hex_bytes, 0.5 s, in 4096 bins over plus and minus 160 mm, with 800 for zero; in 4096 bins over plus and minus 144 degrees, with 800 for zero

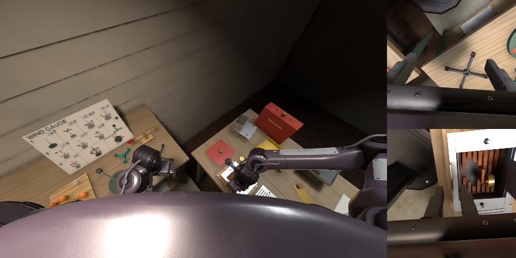R 206 735 129, 0 100 -1, 78 0 63, 24. L -146 609 149, 0 100 0, -100 0 1, 110. Base. Camera 843, 0 84 54, 100 0 0

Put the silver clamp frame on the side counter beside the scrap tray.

8078069C4800800800C7B800800800800800800000800800800
